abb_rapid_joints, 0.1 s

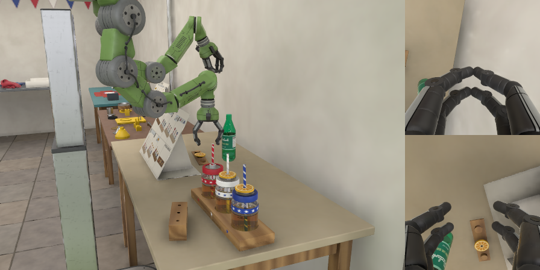R joints -28 -11 45 72 130 135 -6, 432 -10 139, 0 0 -100, -96 28 0, 64, tips 19 -40 146, 18 40 147, -18 40 146, -18 -40 146. L joints 11 2 63 74 125 139 -51, 603 314 414, 51 13 -85, 83 21 52, 0, tips 18 7 146, 18 -6 146, -18 -9 146, -18 4 146. Torso joints 840. Base. Camera -52 -1371 543, 31 92 -25, 95 -32 -1
T_ROB_R: MoveAbsJ [-27.7,-11.2,45.2,72.2,129.8,134.8,-6.1], vmax, fine, tool0;
T_ROB_R: g_MoveTo 63.6;
T_ROB_R: Set_thumb [18.8,-39.8,146.1];
T_ROB_R: Set_index [18.4,39.8,146.6];
T_ROB_R: Set_middle [-18.4,39.6,146.5];
T_ROB_R: Set_ring [-18.4,-39.9,146.4];
T_ROB_L: MoveAbsJ [11.3,2.4,63.1,74.3,125.4,138.5,-51.1], vmax, fine, tool0;
T_ROB_L: g_MoveTo 0.0;
T_ROB_L: Set_thumb [18.2,7.2,146.2];
T_ROB_L: Set_index [18.4,-5.8,146.2];
T_ROB_L: Set_middle [-18.4,-8.6,146.1];
T_ROB_L: Set_ring [-18.4,4.4,145.7];
Set_torso [839.7];
Set_base [0.0,0.0,0.0];

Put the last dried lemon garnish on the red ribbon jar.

T_ROB_R: MoveAbsJ [-28.4,-10.4,44.7,71.6,130.0,134.4,-5.9], vmax, fine, tool0;
T_ROB_R: g_MoveTo 64.1;
T_ROB_R: Set_thumb [18.8,-39.9,146.1];
T_ROB_R: Set_index [18.4,40.3,146.5];
T_ROB_R: Set_middle [-18.4,39.9,146.5];
T_ROB_R: Set_ring [-18.4,-40.2,146.4];
T_ROB_L: MoveAbsJ [11.1,2.3,63.2,74.4,125.2,138.6,-51.1], vmax, fine, tool0;
T_ROB_L: Set_thumb [18.2,4.9,145.1];
T_ROB_L: Set_index [18.4,-2.6,144.1];
T_ROB_L: Set_middle [-18.4,-5.2,145.0];
T_ROB_L: Set_ring [-18.4,1.6,144.1];
